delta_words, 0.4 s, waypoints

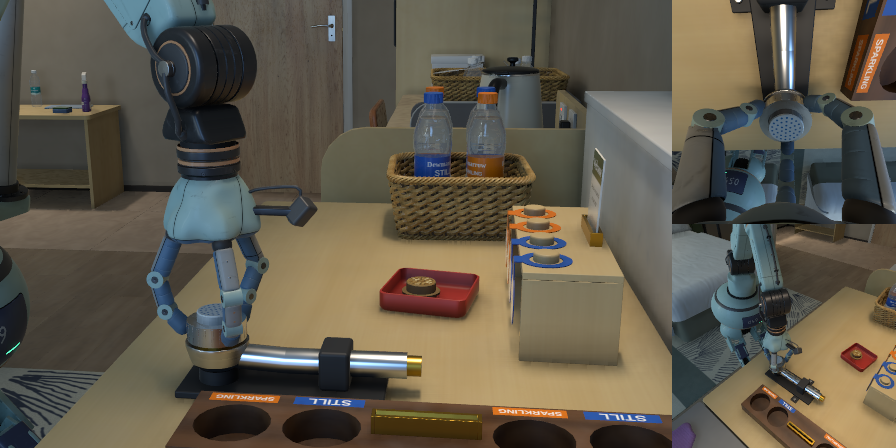R -122 310 806, 0 100 0, -63 0 -77, 51, tips 0 -32 146, 32 13 146, -26 21 145. Base. Camera 1179, 0 25 97, 100 1 0

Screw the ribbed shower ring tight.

R left 1 cw 1 open 13t500491500i507505501m492504500 B500500500
